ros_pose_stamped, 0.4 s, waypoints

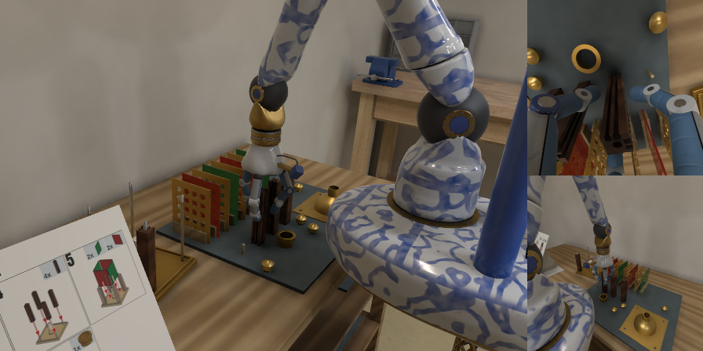R 385 53 92, 0 0 -100, 71 70 0, 40, tips 0 -28 146, 24 14 146, -24 14 146. Base. Camera -58 820 542, 46 -80 -39, -85 -52 6
pose: {position: {x: 0.3847, y: 0.0525, z: 0.0919}, orientation: {x: -0.385, y: -0.923, z: 0.002, w: 0.001}}
gripper: {position: 0.0395}
thumb: {thumb_x: 0.0000, thumb_y: -0.0277, thumb_z: 0.1463}
index: {index_x: 0.0237, index_y: 0.0141, index_z: 0.1463}
middle: {middle_x: -0.0242, middle_y: 0.0140, middle_z: 0.1463}
base: {forward: 0.0000, left: 0.0000, turn_left: 0.000}

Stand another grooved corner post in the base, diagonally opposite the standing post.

pose: {position: {x: 0.3842, y: 0.0529, z: 0.0903}, orientation: {x: -0.385, y: -0.923, z: 0.001, w: 0.000}}
gripper: {position: 0.0338}
thumb: {thumb_x: 0.0000, thumb_y: -0.0237, thumb_z: 0.1463}
index: {index_x: 0.0207, index_y: 0.0121, index_z: 0.1462}
middle: {middle_x: -0.0202, middle_y: 0.0120, middle_z: 0.1463}
base: {forward: -0.0001, left: 0.0001, turn_left: 0.000}
